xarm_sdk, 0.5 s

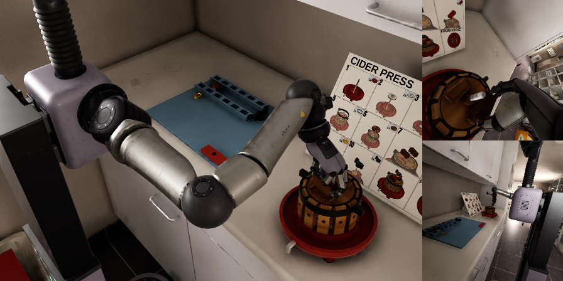R 365 -469 170, -1 14 -99, -3 -99 -14, 46, tips 12 9 104, 20 67 105, 5 68 105, -9 37 46. Base. Camera -233 -891 868, 46 63 -63, 78 -63 -7
arm.set_servo_cartesian([365.4, -468.9, 169.8, -171.9, 1.0, -1.5])
arm.set_gripper_position(480)
arm.move_thumb(12.2, 9.4, 104.2)
arm.move_index(20.2, 67.3, 105.2)
arm.move_middle(5.1, 67.7, 105.1)
arm.move_ring(-8.8, 36.6, 46.4)
base.move(0.0, 0.0, 0.0)

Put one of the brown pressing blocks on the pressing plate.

arm.set_servo_cartesian([365.7, -467.3, 158.9, -171.7, -4.7, -1.7])
arm.set_gripper_position(324)
arm.move_thumb(13.2, 22.4, 102.6)
arm.move_index(19.8, 61.2, 104.2)
arm.move_middle(4.7, 61.8, 104.0)
arm.move_ring(-8.8, 36.6, 46.3)
base.move(0.1, -0.2, 0.0)
